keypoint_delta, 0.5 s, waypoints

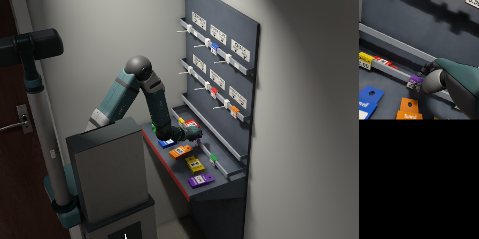R 27 1239 1627, 14 89 42, 91 -29 31, 6, tips 19 43 123, 21 85 126, 6 43 74. Base. Camera 1287, -2 57 82, 100 3 0

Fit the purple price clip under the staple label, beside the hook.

R500507500505498502494501498t502511495i501493500m500500500 B500500500
